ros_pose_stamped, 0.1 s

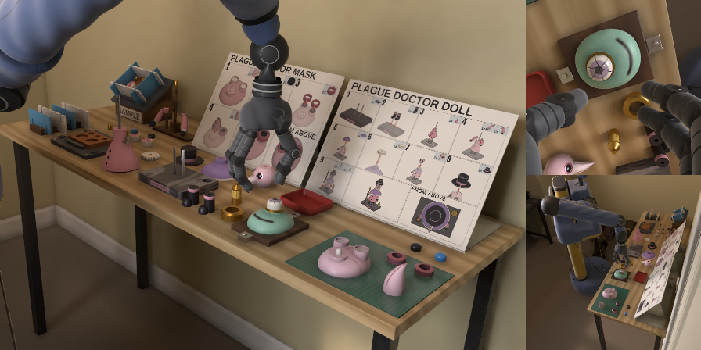R 198 -731 108, 0 0 -100, -49 87 0, 56, tips 0 -40 177, 15 39 178, -15 38 178. Base. Camera -954 -821 559, 93 7 -36, 10 -99 5
pose: {position: {x: 0.1981, y: -0.7310, z: 0.1082}, orientation: {x: -0.255, y: 0.967, z: 0.001, w: 0.000}}
gripper: {position: 0.0556}
thumb: {thumb_x: 0.0000, thumb_y: -0.0397, thumb_z: 0.1767}
index: {index_x: 0.0152, index_y: 0.0386, index_z: 0.1783}
middle: {middle_x: -0.0152, middle_y: 0.0382, middle_z: 0.1781}
base: {forward: 0.0000, left: 0.0000, turn_left: 0.000}

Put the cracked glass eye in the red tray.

pose: {position: {x: 0.1893, y: -0.7526, z: 0.1077}, orientation: {x: -0.179, y: 0.984, z: -0.002, w: -0.002}}
thumb: {thumb_x: 0.0000, thumb_y: -0.0400, thumb_z: 0.1767}
index: {index_x: 0.0152, index_y: 0.0392, index_z: 0.1783}
middle: {middle_x: -0.0152, middle_y: 0.0380, middle_z: 0.1781}
